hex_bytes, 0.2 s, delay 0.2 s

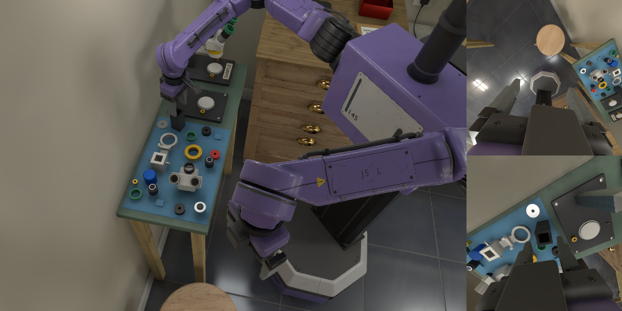R -128 895 786, 0 100 0, 47 0 88, 50. L 69 607 216, 0 100 0, -53 0 85, 94. Camera 1012, 5 83 55, 100 -6 0

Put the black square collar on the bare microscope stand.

7F87F88BF80080080078D800800800800800800000
